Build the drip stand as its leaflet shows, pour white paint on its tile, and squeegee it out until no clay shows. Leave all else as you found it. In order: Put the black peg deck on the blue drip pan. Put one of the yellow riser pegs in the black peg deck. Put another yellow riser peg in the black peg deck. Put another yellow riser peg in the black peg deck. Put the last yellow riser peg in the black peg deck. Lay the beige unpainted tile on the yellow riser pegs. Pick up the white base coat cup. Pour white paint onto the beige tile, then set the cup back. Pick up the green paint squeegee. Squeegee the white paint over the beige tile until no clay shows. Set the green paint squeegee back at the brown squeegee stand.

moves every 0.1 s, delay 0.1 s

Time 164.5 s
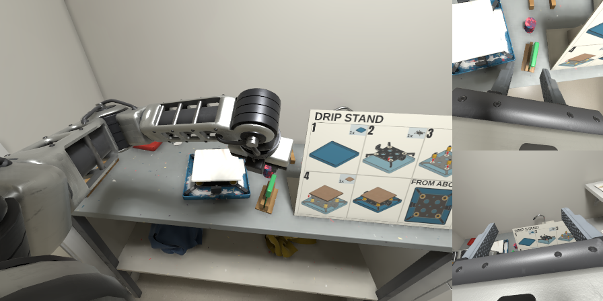C538 R584478279506519598600500494110e619520194 L520578334522585549591500460045e442550329 E533538

done
